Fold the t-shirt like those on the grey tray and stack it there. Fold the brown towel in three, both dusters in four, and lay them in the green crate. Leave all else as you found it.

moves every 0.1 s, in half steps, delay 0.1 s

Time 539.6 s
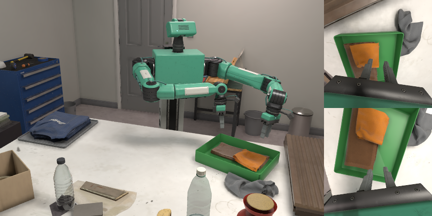C521 R588672635513598484478487403029e487623640 L635672601483598497424485436029e667627693

R496498501 L496498501
R492498498500502500500 L490498497500502500500 B500500502
R485498495 L481498492500504500500 B500500507
R477498493500504500500 L473496486500504500500 B500500511
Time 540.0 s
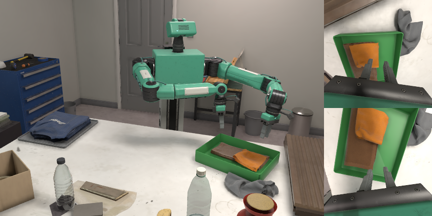C521 R588672634513598484478487403029e487623640 L635672601483598498424485437029e667627693

R472498489500506500500 L464496481500506500500 B500500515
R466498488500508500500 L457498477500506500500 B500500518
R464498487500508500500 L456498474500506500500 B500500519
R463498485500508500500 L454496474498508499500 B500500519
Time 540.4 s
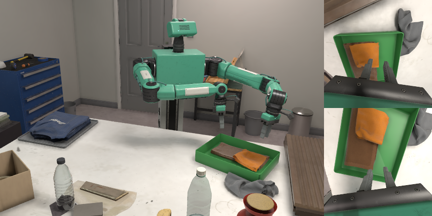C521 R588672635513598484477487403029e487623636 L635672601482598498424485436029e665627693

R465498485500508500500 L456496474498508499500 B500500518
R470498489500506500500 L463496478500506500500 B500500516
R475498493500504500500 L469498484500504500500 B500500513
R483498495500504500500 L478498489500504500500 B500500509
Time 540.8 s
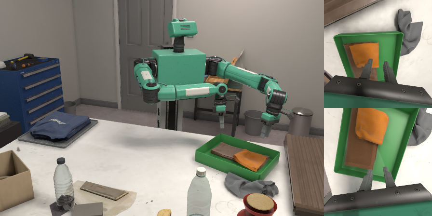C521 R588672635513598484478487403029e488623633 L635672601482598498424485436029e663627694

R490498499 L489498497 B500500505
hold
hold
hold
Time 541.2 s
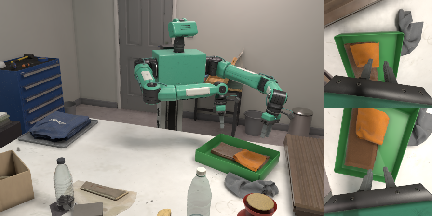C521 R588672635513598484477487403029e488623633 L635672601482598498424485437029e663627694

R495498496500504500500
R494500492501508498500
R492500485503512497500
R489502480503518497500
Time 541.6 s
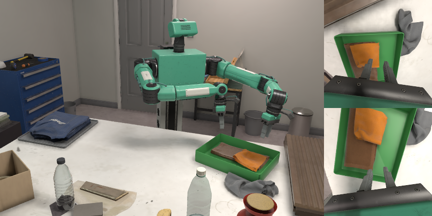C521 R587672633513598485472489405029e487624633 L635672601482598498424485437029e663627694

R489504476503522497500
R487504473505524497500
R486506469505528497500
R487508467504530495500
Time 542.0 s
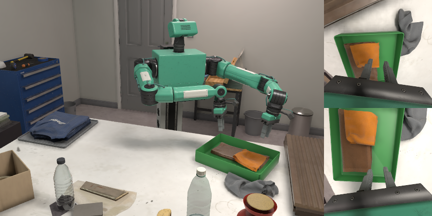C521 R585674626512598486454493411029e485625632 L635672601482598498424485437029e663627694

R488510465504532495500
R488510465506532495500
R489510466506532495500
R491510466506532495500
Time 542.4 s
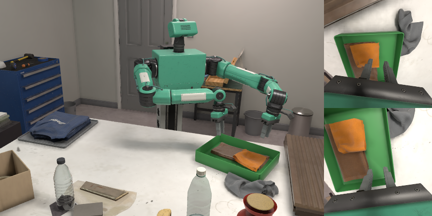C521 R583676618512598487434498425029e483628633 L635672601482598498424485437029e663627694

R491510466506532495500
R491512468506534495500
R491514468506534495500
R493514469504532495500
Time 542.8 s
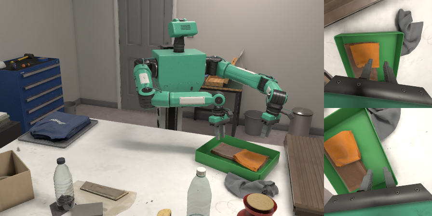C521 R582680610513599489417504445029e482630633 L635672601482598498424485437029e663627694

R492512470504532495500
R494514471506532495500
R494514471505532497500
R495516474505532497500
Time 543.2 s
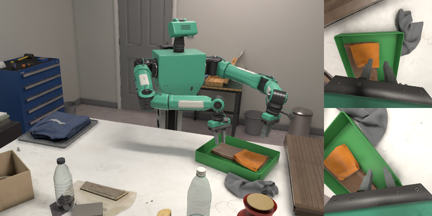C521 R581683603513599490406509467029e483633633 L635672601482598498424485437029e663627694

R497516474503532497500
R498518472503532497500
R500520473505532497500
R500522473506530495500
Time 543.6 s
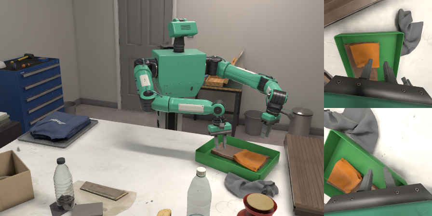C521 R581688597512599490401512492029e486635634 L635672601482598498424485437029e663627694

R501522475506530495500
R501522475503532497500
R503522476503532497500
R503524476505530497500
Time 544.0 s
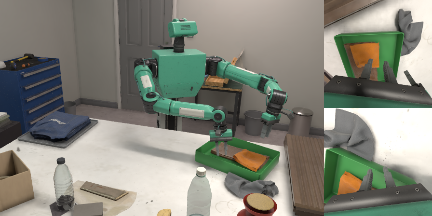C521 R582693591513599491402514516029e489638636 L635672601482598498424485437029e663627694

R504524478505528497500
R504522478503528497500
R503518482503526497500
R503518484502522499500
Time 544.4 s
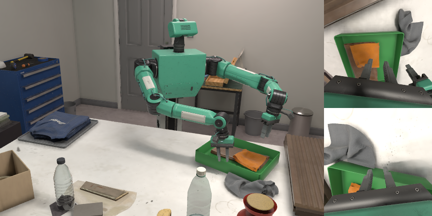C521 R583699586513599492408515537029e495640637 L635672601482598498424485437029e663627694

R504516487502518499500
R505514491501516498500
R500510494501512498500
R499504498501508498500
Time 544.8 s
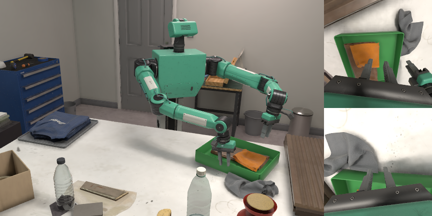C521 R584702583513599492414515548029e499641639 L635672601482598498424485437029e663627694

R499500498
R499498502500502500500
hold
hold
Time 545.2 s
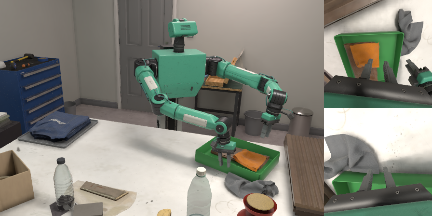C521 R585703583513599492415515550029e499641639 L635672601482598498424485437029e663627694

R496498501
hold
R501502502502502501500
R511508505503506503500
R519516508503510505503
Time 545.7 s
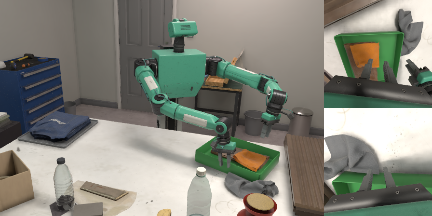C521 R585704582512599493416514552029e503641640 L635672601482598498424485437029e663627694

R520524508504514507500
R516532511504514507500
R511536512505512506500
R505538510
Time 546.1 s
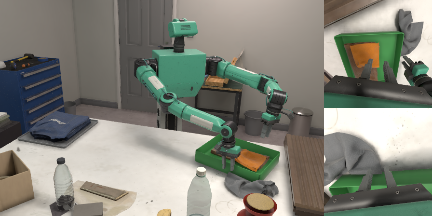C521 R590710584507600496420508560032e516641647 L635672601482598498424485436029e663627694

R501534511500502500500
R497522510
R496508507
hold
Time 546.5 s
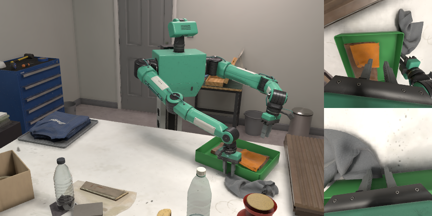C521 R591717585506600497422507562032e520642650 L635672601482598498424485437029e663627694

hold
hold
hold
hold
R494494505e513502504 L498496501
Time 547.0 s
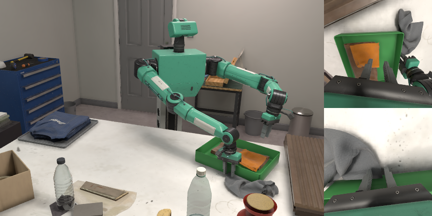C521 R591717585506600496422507562032e520642650 L635672601482598498424485437029e663627694

Re506508502 Le494508492
Re497514495 Le494514492
Re494518492 Le494516492
Re494518492 Le494516492
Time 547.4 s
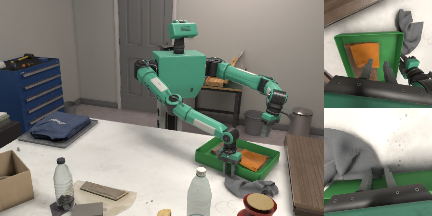C521 R591717585506600496422507562032e518646648 L635672601482598498424485436029e662629694

R496496505e498516493 Le494516492
Re500516494 L497496503e494516492
Re501518496 L497498503e494518492
R497498503e504516499 Le494516492
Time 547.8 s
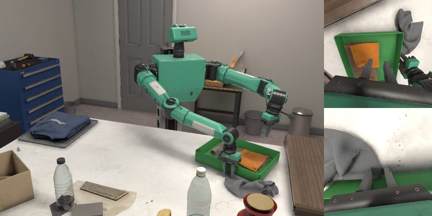C521 R591717585506600496422507562032e515650645 L635672601482598498424485436029e662633693

Re510508501
hold
hold
hold
